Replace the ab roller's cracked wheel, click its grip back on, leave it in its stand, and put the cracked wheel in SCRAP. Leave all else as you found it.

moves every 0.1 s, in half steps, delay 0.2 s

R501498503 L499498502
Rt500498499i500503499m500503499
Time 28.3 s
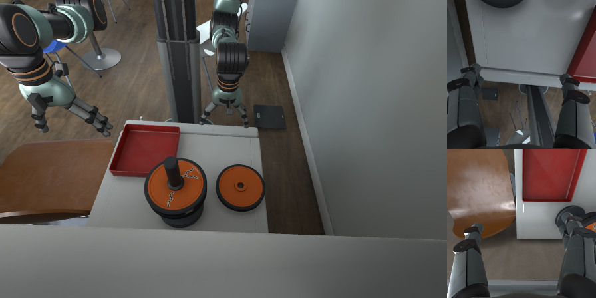C555 R414606336500600500600500503126t500425646i512574647m488574647e407573411 L508634371500600500400500496126t500575645i512426647m488426647e505595449

Rt500490494i500510495m500510495
Rt500481487i500520488m500520488
Rt500477483i500524484m500524484
Rt500482485i500519486m500519486
L501498503
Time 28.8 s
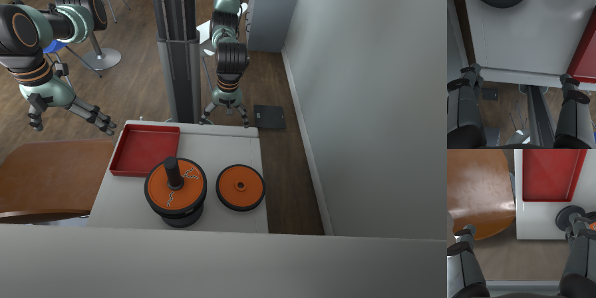C555 R415606336500600500600500503126t500412637i512587640m488587640e408573411 L508634371500600500400500496126t500575645i512426647m488426647e505595449

Rt500496496
Rt500499499
Lt500499500i500501500m500501500
R502494501498496499500 L498494499496502502500t500491500i500509500m500509500
R505490498497492498500 L494484494493506505500t500488500i500512500m500512500
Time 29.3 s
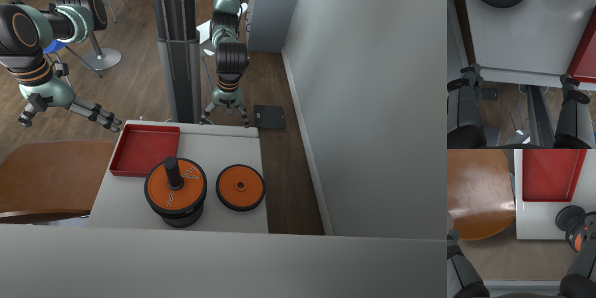C555 R415606336500600500600500503126t500398626i512600630m488600630e408573411 L508634371500600500400500496126t500575645i512426647m488426647e505595449

R515482494491484495500 L490470485486510508500t500489500i500511500m500511500
R523472492489476491500 L486458476479516513500t500492500i500511500m500511500
R527468488485470489500 L482450471472520516500t500494500i500511500m500511500
R530466487485468489500 L481446469471520518500t500494500i500511500m500511500
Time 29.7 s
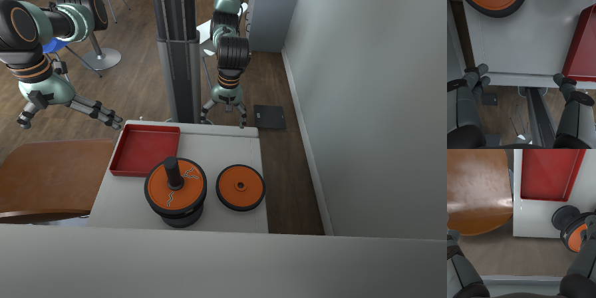C555 R417604334503600496599498511126t500398625i512600630m488600630e408573411 L506631368495600493400496502106t500562646i512439647m488439647e506595449

R530466487484466488500 L481446469470520520500t500494500i500511500m500511500
R530464487485466487500 L480446466470522520500t500493500i500511500m500511500
R528466486486468488500 L481448469471522518500t500492500i500511500m500511500
R529466485485468489500 L480444466471520518500t500492500i500510500m500510500
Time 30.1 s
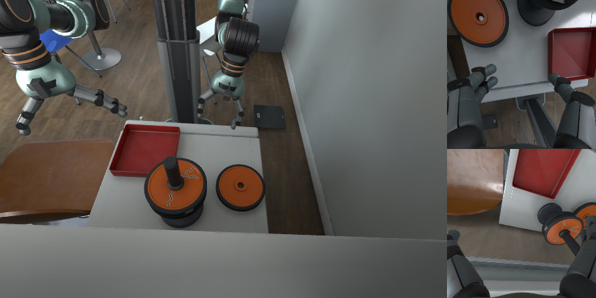C555 R423597331512598488594493534126t500398625i512600630m488600630e409572411 L502620361480595475403485518085t500555646i512453647m488453647e509595449

R528468486485468489500 L481448469473520519500t500491500i500505500m500505500
R531466486484466488500 L482446467471520518500t500491500i500503500m500503500
R529464485484466488500 L482446467470522520500t500491500
R528466486486468488500 L479448468470520520500t500498499i500505499m500505499
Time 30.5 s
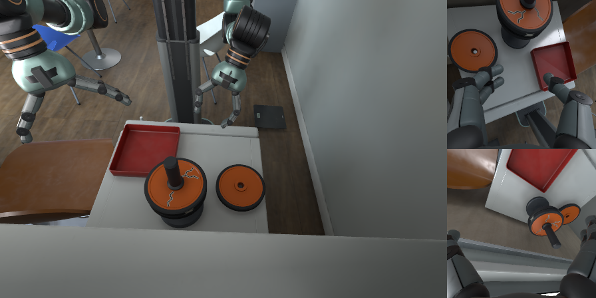C555 R429591327524596482582490556126t500398625i512600630m488600630e409570410 L498609354464585462409478536065t500545646i512463647m488463647e516595448

R528466486485468487500 L480448466470520520500t500487497i500513497m500513497
R528466486485468487500 L480448466471520518500t500495499i500503499m500503499
R527468485485468489500 L480448466471522518500t500500501i500496501m500496501
R527466485485466489500 L480448466471522518500
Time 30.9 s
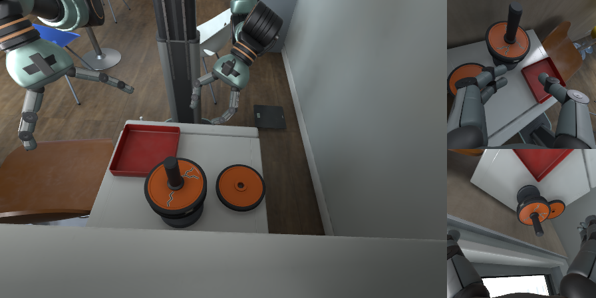C555 R436584324536591479566491574126t500398625i512600630m488600630e409568407 L494598346447570452419476553046t500534644i512471645m488471645e523594446

R528468486485468489500 L482450467471520518500
R528468486485468489500 L480448466471520518500t500501500
R525470489487472490500 L479448468470520520500
R519474490489478491500 L479448465470520520500
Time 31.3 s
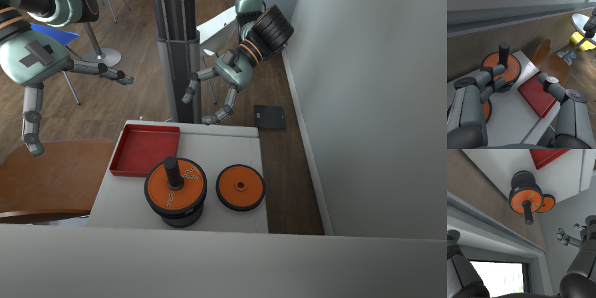C555 R442578320548586480546495589126t500398625i512600630m488600630e408563404 L489588338432552449431478570055t500537646i512465647m488465647e528591441

R512482495492484493500 L480448466471520518500
R508488498494490494500 L479448465471522518500
L479450468471520518500
R501496503498498499500 L479450468471520518500
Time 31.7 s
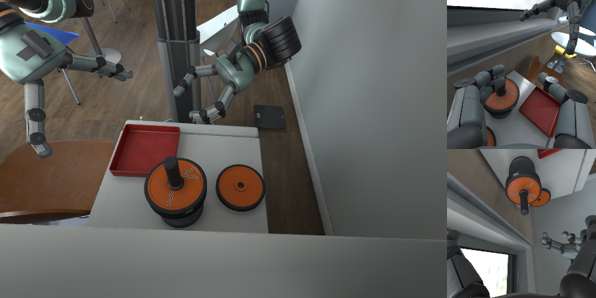C555 R446573318555582482532500595126t500398625i512600630m488600630e407559401 L485577331419532451445486582055t500537646i512465647m488465647e529588435

L482454471475518516500
L484460475479514513500
L488472484486510508500
L492480491490506506500
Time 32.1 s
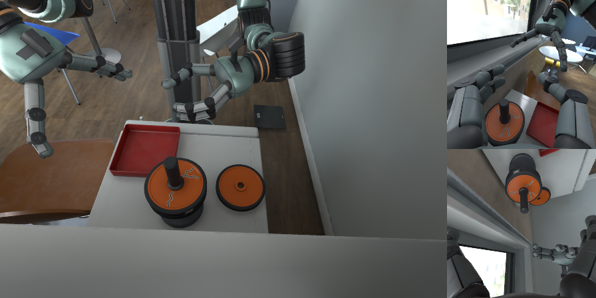C555 R447573318556581481531500595126t500398625i512600630m488600630e407559401 L481567324410513459459496591055t500537646i512465647m488465647e528582426

L495488497495504504500
hold
hold
hold
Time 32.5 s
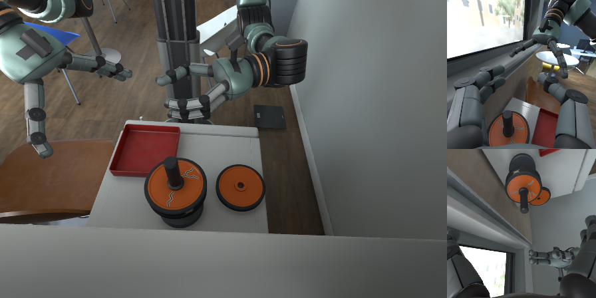C555 R447573318556581482531500595126t500398625i512600630m488600630e407559401 L479563322407507463463500593055t500537646i512465647m488465647e527578421

R499498502
hold
L497498505
hold
hold
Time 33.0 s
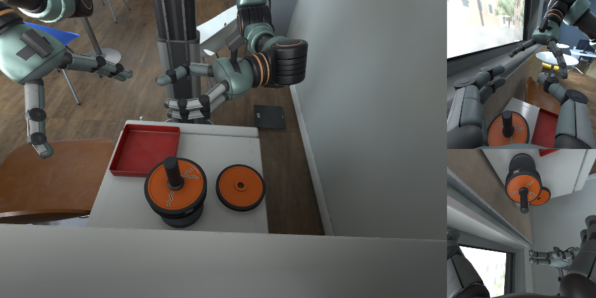C555 R447573318556581482531500595126t500398625i512600630m488600630e407559401 L479563322407507463463500593055t500537646i512465647m488465647e527578421

hold
B501505498
B503518495
B505535490
B506547487
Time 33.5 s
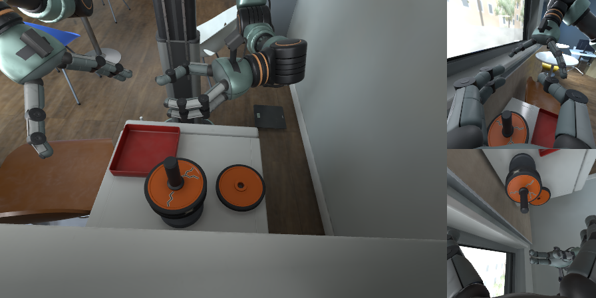C555 R447573318556581481531500595126t500398625i512600630m488600630e407559401 L479563322407507463463500593055t500537646i512465647m488465647e527579421

L522500501 B507550486
B507545487
B505532491
hold
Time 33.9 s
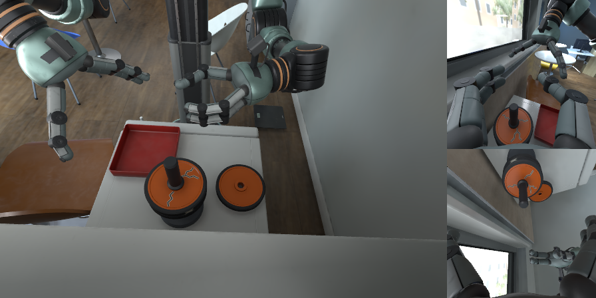C555 R458573316555581480534500594126t500398625i512600630m488600630e421559401 L491564319406507466466500594055t500537646i512465647m488465647e541578417

L474494506499500497500
hold
hold
hold
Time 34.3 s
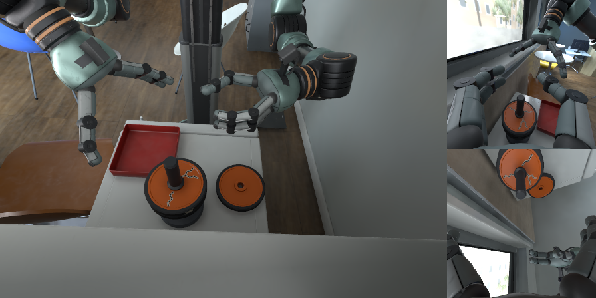C555 R465573315554581479536500593126t500398625i512600630m488600630e427559400 L498564317406506467467500594055t500537646i512465647m488465647e548579415

hold
hold
hold
hold
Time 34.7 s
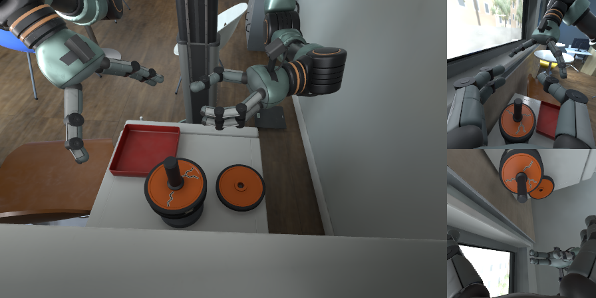C555 R462573315555581479536500593126t500398625i512600630m488600630e427559400 L495563318406507467467500594055t500537646i512465647m488465647e548579415

hold
hold
R501502503 L501502503
R503512502e499510497 L503512502e498510495
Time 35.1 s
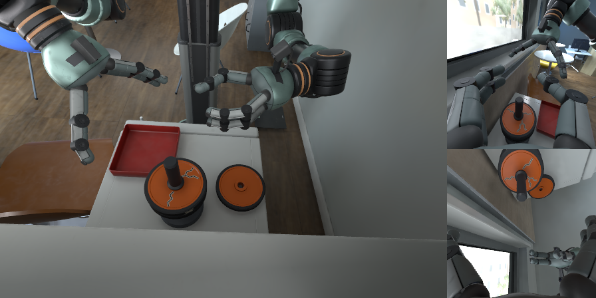C555 R463573315555581479536500593126t500398625i512600630m488600630e427559400 L496563318406507467467500594055t500537646i512465647m488465647e548579415

R502528504e499526497 L503528502e498526495
R501542503e499538497 L501542503e499538497
R499550502e500542500 L498550503e499540497
R498548503e498542499 L496548502e498540496
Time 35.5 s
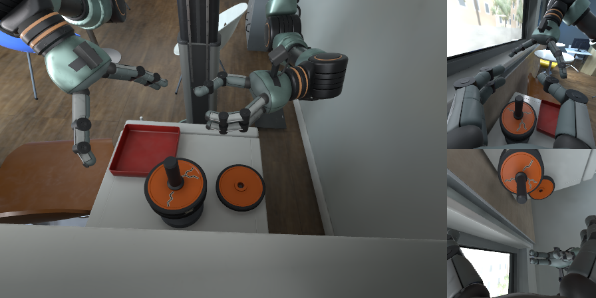C555 R463576315555581479536500593126t500398625i512600630m488600630e427562400 L496567318406507467467500594055t500537646i512465647m488465647e548581415

R498544503e498540499 L498544503e498540496
R498536503e499536497 L500536504e498538495
R500538504e499538497 L500538504e500540496
R501540503e499538497 L499540502e498540495
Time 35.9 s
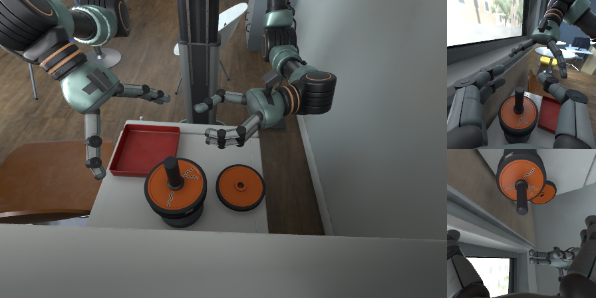C555 R463586315555581479536500593126t500398625i512600630m488600630e427571401 L496577318406507467467500594055t500537646i512465647m488465647e548590415

R499544502e499540497 L499542502e498540495
R499542502e499540497 L499540502e498540495
R498540503e499540497 L499540502e500540496
R500540504e499540497 L500540504e500540496
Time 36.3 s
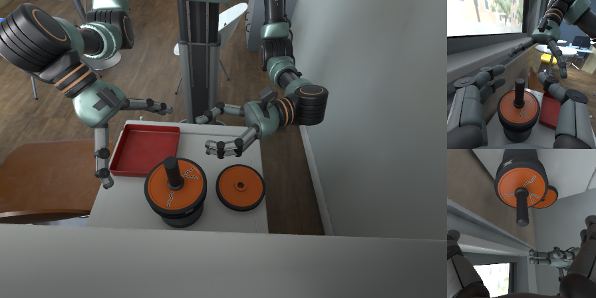C555 R463595315555581479536500593126t500398625i512600630m488600630e427580401 L496586318406507467467500594055t500537646i512465647m488465647e548599415

R500536504e499536497 L500534504e500538496
R498526503e498532495 L500526504e499536493
R499510502 L499512502
hold
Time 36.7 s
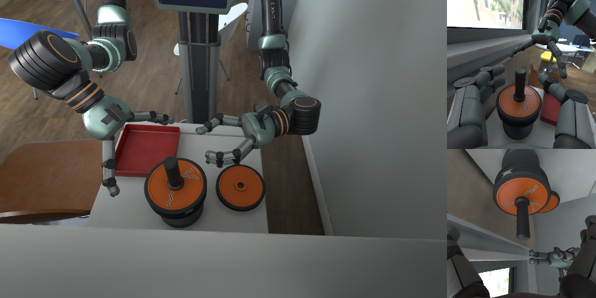C555 R463604315555581479536500593126t500398625i512600630m488600630e427589401 L496594318406507467467500594055t500537646i512465647m488465647e548608415

hold
hold
hold
R500512504 L499512502
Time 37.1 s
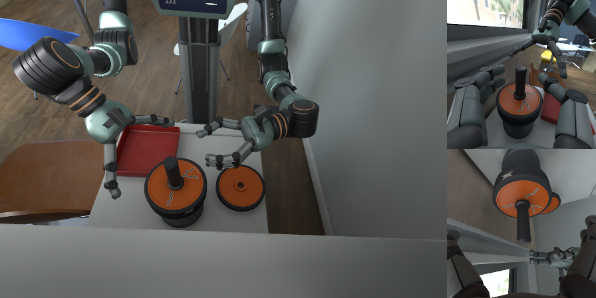C555 R463605315555581479536500593126t500398625i512600630m488600630e427591400 L496596318406507467467500594055t500537646i512465647m488465647e548611415

R500526504 L499526502
R500540504 L499540502
R499544502 L499542502
R499536502 L499534502
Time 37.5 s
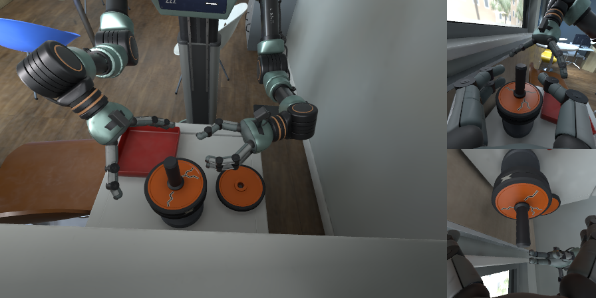C555 R463608315555581479536500593126t500398625i512600630m488600630e427592401 L496598318406507467467500594055t500537646i512465647m488465647e548611415

R499520502 L499520502
R500508504 L499510502
hold
hold
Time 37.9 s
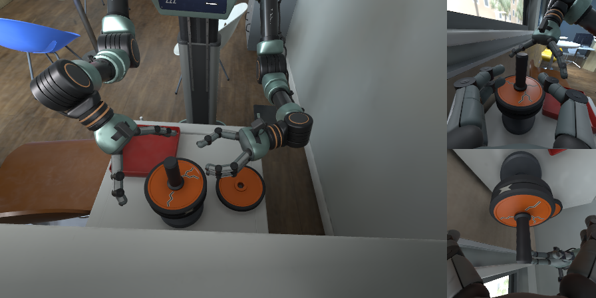C555 R463615315555581479536500593126t500398625i512600630m488600630e427595403 L496606317406507467467500594055t500537646i512465647m488465647e547612416

L500496504
R499498502
hold
hold
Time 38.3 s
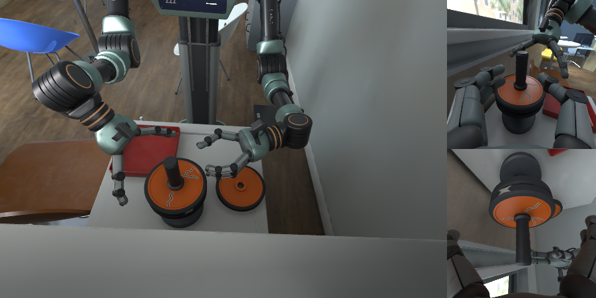C555 R463615315555581479536500593126t500398625i512600630m488600630e427595403 L496606317406507467467500594055t500537646i512465647m488465647e547612416

hold
R500496504
R499496506 L502498501
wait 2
L498496503
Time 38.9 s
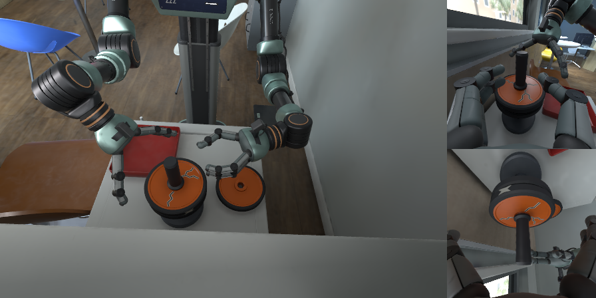C555 R463615315555581479536500593126t500398625i512600630m488600630e427595403 L496606317406507467467500594055t500537646i512465647m488465647e548612416

hold
R504504500 L490498501
R513516498 L477498496
R525534493 L458498490
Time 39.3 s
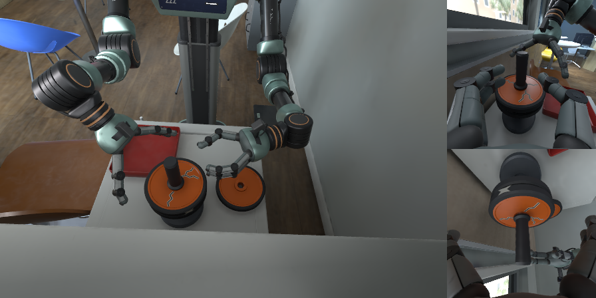C555 R463615316555581479536500593126t500398625i512600630m488600630e427596403 L496606317406507467467500594055t500537646i512465647m488465647e548612416

R535552490 L435500484
R539556488 L430502481t500495500i500505500m500505500
R535550490500500500500 L436502482
R526534494t500505504i500494503m500494503 L454500488t500495500i500505500m500505500
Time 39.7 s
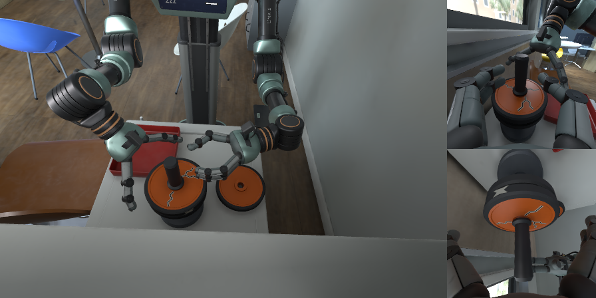C555 R468622314555581479536500593126t500398625i512600630m488600630e430595403 L488606315406507467467500594055t500537646i512465647m488465647e542611414

R518522496500500500500 L469500494t500495499i500504499m500504499
R509512500t500505505i500495503m500495503 L483498497t500487497i500510498m500510498
R503504502t500504504 Lt500499500i500501500m500501500
Rt500504504
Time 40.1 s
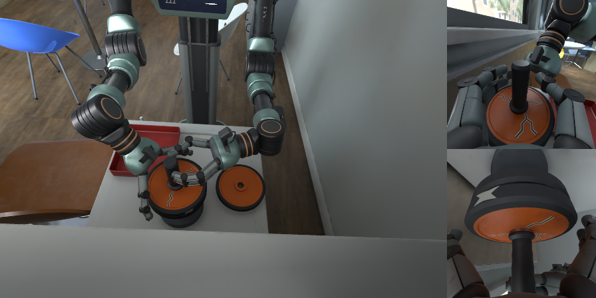C555 R474631312555581479535500594126t500401628i512594633m488594633e433594403 L478607312406507467467500595044t500531646i512470647m488470647e535608411

Rt500503501i500496502m500496502
Rt500503503i500497502m500497502 Lt500491500i500508500m500508500
Rt500510508i500489508m500489508 Lt500488500i500512500m500512500
Rt500510508i500489508m500489508 Lt500497500i500501500m500501500
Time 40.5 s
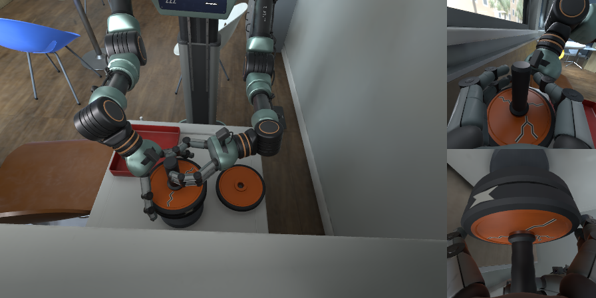C555 R474631311555581479535500594126t500406633i512592635m488592635e433593403 L477607311406507467467500594040t500529645i512472646m488472646e535608411

Rt500504502i500497501m500497501 Lt500491497i500506498m500507498
Rt500503501i500497500 Lt500478489i500517493m500518493
Rt500504502i500497501 Lt500467481i500527488m500528488
Rt500510506i500492505m500492505 Li500527489
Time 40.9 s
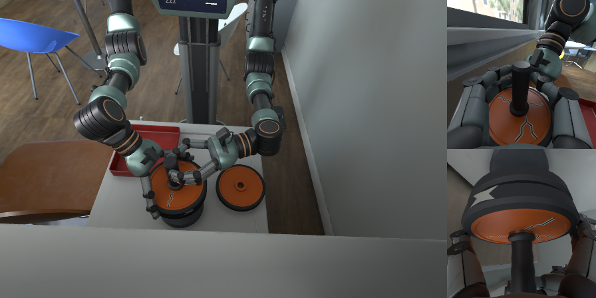C555 R474631312555581479535500594126t500411637i512588639m488586639e433593403 L477607312406507467467500594030t500523646i512476647m488476647e535608411

Rt500510506i500491506m500491506 Lt500468483i500528488m500529488
R500498504t500510505i500490505m500490505 Lt500469484
Rt500511505i500490505m500490505 Li500529488
Rt500512506i500490505
